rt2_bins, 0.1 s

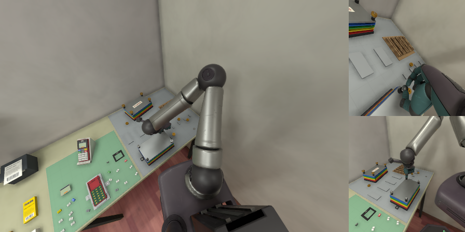R 427 90 947, 0 -2 -100, 71 -70 1, 5, tips 18 32 107, 18 59 108, 6 44 68, -10 42 60, -21 41 54. Base. Camera 13 133 1638, 58 -17 -80, -28 -96 0

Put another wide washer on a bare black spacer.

0 129 128 126 128 128 128 251 128 128 128 128 128 128 128 128 128 128 128 128 128 128 128 128 128 128
